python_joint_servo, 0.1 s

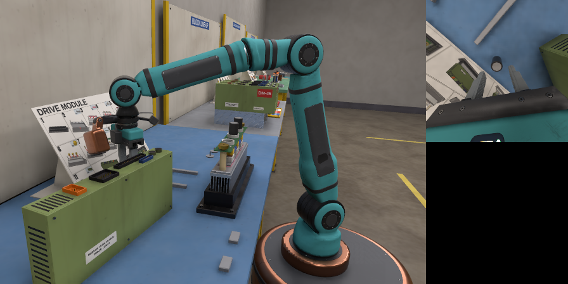R joints -25 12 96 0 72 -30, 699 300 86, 0 0 -100, -82 57 0, 50. Camera 297 1130 433, 16 -95 -28, -98 -18 4
arm.servo_j([-0.442, 0.204, 1.669, -0.004, 1.265, -0.516])
arm.gripper.move(0.050)

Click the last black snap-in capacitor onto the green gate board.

arm.servo_j([-0.441, 0.205, 1.674, -0.004, 1.258, -0.517])
